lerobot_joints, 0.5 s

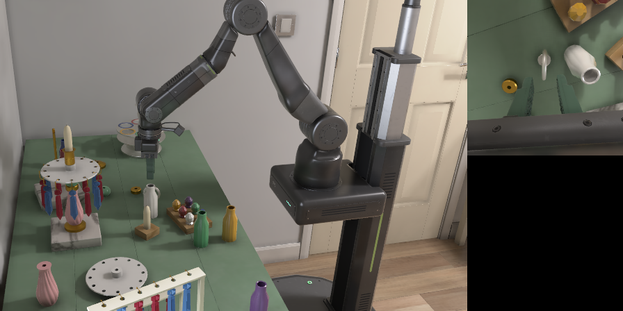R joints 2 45 84 0 51 10, 575 -83 118, 0 0 -100, 21 98 0, 30. Torso joints 449. Base. Camera 785 1353 867, -28 -86 -43, -96 29 6
{"j1.pos": 2.1, "j2.pos": 45.1, "j3.pos": 84.1, "j4.pos": 0.3, "j5.pos": 50.8, "j6.pos": 10.1, "grip.pos": 27, "t1.pos": 449.1, "forward.pos": 0.0, "left.pos": 0.0, "turn_left.pos": 0.0}

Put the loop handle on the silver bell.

{"j1.pos": 2.2, "j2.pos": 46.7, "j3.pos": 84.7, "j4.pos": 0.3, "j5.pos": 48.5, "j6.pos": 13.5, "grip.pos": 27, "t1.pos": 449.0, "forward.pos": -0.1, "left.pos": 0.0, "turn_left.pos": 0.0}
